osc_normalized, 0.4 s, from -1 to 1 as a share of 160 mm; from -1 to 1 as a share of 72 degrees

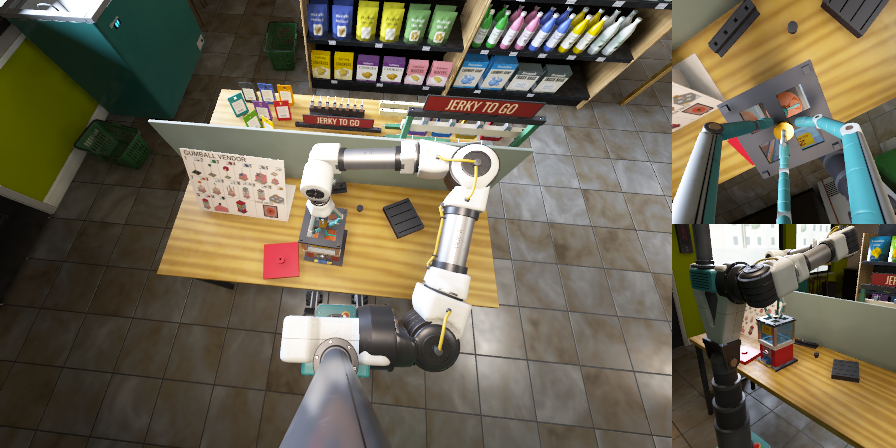R 386 55 279, 0 0 -100, -89 -45 1, 38, tips 0 -25 199, 22 13 199, -22 13 199. Base. Camera 59 -3 1125, 36 1 -93, 3 -100 0

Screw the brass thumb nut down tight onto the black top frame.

[-0.002, -0.001, -0.005, 0.002, -0.001, 0.646, 0.56, 0.000, 0.000, 0.000, 0.000, 0.000, 0.000, 0.000, 0.000, 0.000, 0.000, 0.000, 0.000]
